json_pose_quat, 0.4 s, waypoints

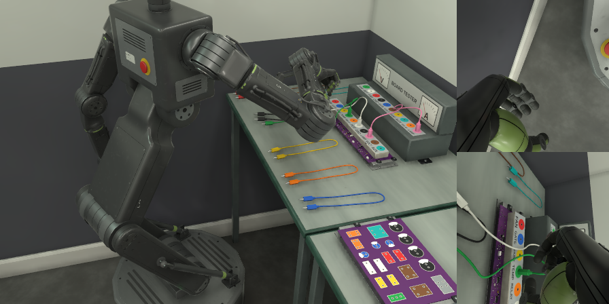R 546 -206 911, 28 -46 -84, 86 51 1, 12, tips 17 28 107, 17 66 108, 6 43 74, -10 41 66, -21 39 59. L -161 304 439, -69 -32 -65, -40 -58 71, 36, tips 15 -21 124, 21 -72 126, 4 -73 125, -12 -73 122, -27 -75 109. Base. Camera -649 -1121 1668, 52 65 -55, 77 -63 -1
{"right": {"position": [0.546, -0.206, 0.911], "rotation": [0.246, 0.475, 0.835, -0.133], "gripper": 0.012, "thumb": [0.017, 0.028, 0.107], "index": [0.017, 0.066, 0.108], "middle": [0.006, 0.043, 0.074], "ring": [-0.010, 0.041, 0.066], "little": [-0.021, 0.039, 0.059]}, "left": {"position": [-0.161, 0.304, 0.439], "rotation": [0.304, 0.843, -0.339, -0.285], "gripper": 0.036, "thumb": [0.015, -0.021, 0.124], "index": [0.021, -0.072, 0.126], "middle": [0.004, -0.073, 0.125], "ring": [-0.012, -0.073, 0.122], "little": [-0.027, -0.075, 0.109]}, "base": [0.000, 0.000, 0.000]}

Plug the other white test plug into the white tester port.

{"right": {"position": [0.549, -0.152, 0.880], "rotation": [0.056, 0.503, 0.862, -0.026], "thumb": [0.017, 0.027, 0.107]}, "left": {"rotation": [0.304, 0.844, -0.339, -0.285], "gripper": 0.037, "thumb": [0.015, -0.021, 0.125], "little": [-0.027, -0.076, 0.110]}}
